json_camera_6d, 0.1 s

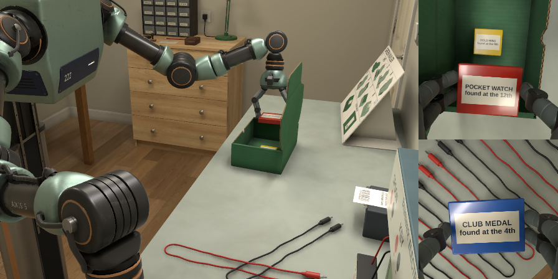R -85 300 488, 10 97 21, -89 18 -41, 84, tips 0 -52 146, 12 49 147, -12 49 147. L 205 -79 1388, -3 98 19, -93 -10 35, 70, tips 0 45 146, 12 -42 147, -12 -42 146. Base. Camera 601, 0 -91 -41
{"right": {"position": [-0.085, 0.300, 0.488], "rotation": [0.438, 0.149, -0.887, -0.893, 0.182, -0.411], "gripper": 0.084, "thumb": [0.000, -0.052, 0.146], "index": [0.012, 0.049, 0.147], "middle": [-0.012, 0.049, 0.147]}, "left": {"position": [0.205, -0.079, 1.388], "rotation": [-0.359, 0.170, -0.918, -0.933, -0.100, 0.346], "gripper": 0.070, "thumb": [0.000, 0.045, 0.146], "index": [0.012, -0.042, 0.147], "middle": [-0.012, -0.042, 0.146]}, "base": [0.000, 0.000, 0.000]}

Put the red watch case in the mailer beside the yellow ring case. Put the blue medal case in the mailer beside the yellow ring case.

{"right": {"position": [-0.085, 0.300, 0.488], "rotation": [0.438, 0.149, -0.887, -0.893, 0.182, -0.411], "gripper": 0.069, "thumb": [0.000, -0.038, 0.146], "index": [0.012, 0.038, 0.147], "middle": [-0.012, 0.037, 0.147]}, "left": {"position": [0.210, -0.045, 1.400], "rotation": [-0.363, 0.163, -0.917, -0.930, -0.115, 0.348], "gripper": 0.055, "thumb": [0.000, 0.031, 0.145], "index": [0.012, -0.030, 0.146], "middle": [-0.012, -0.031, 0.145]}, "base": [0.000, 0.000, 0.000]}
